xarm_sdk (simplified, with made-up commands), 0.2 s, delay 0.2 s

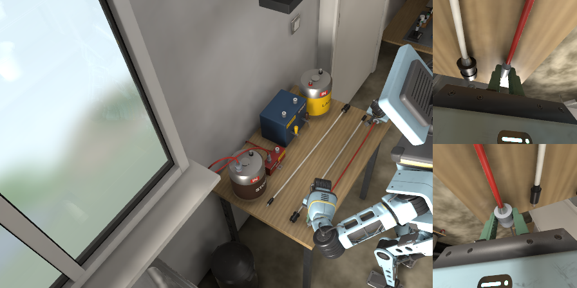R 384 -378 809, 10 -43 -90, 99 -2 12, 32. L 393 337 801, 1 39 -92, -100 0 -1, 16. Base. Camera 13 1133 2525, 47 -42 -78, -79 -59 -16
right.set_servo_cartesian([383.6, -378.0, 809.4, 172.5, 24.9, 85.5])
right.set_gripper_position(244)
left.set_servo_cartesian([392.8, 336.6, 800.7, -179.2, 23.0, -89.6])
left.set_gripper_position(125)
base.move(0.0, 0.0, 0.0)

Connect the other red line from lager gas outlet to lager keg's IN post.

right.set_servo_cartesian([384.3, -373.9, 888.5, 169.1, 6.4, 78.7])
right.set_gripper_position(167)
left.set_servo_cartesian([393.9, 327.4, 840.5, -174.9, 4.6, -82.8])
left.set_gripper_position(2)
base.move(0.0, 0.1, 0.0)
